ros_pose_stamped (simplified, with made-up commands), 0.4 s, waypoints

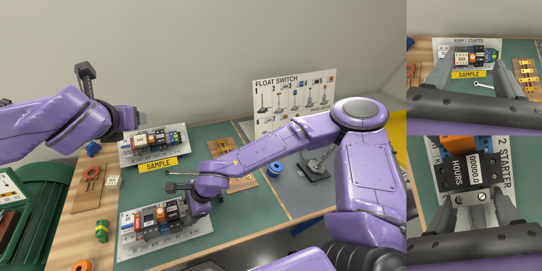R 320 -20 36, 0 41 -91, 100 0 0, 59. L 494 75 308, 75 -15 -64, -20 -98 0, 63. Base. Camera 127 -23 585, 67 -19 -72, -28 -96 0
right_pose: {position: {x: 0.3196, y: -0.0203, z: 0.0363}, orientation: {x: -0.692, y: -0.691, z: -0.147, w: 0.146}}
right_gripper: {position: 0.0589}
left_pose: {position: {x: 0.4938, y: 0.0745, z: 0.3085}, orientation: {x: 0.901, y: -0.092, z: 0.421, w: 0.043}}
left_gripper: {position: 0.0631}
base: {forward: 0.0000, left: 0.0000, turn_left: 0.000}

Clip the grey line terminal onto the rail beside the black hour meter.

right_pose: {position: {x: 0.3194, y: -0.0142, z: 0.0242}, orientation: {x: -0.690, y: -0.693, z: -0.148, w: 0.147}}
right_gripper: {position: 0.0489}
left_pose: {position: {x: 0.4941, y: 0.0752, z: 0.3083}, orientation: {x: 0.902, y: -0.091, z: 0.421, w: 0.043}}
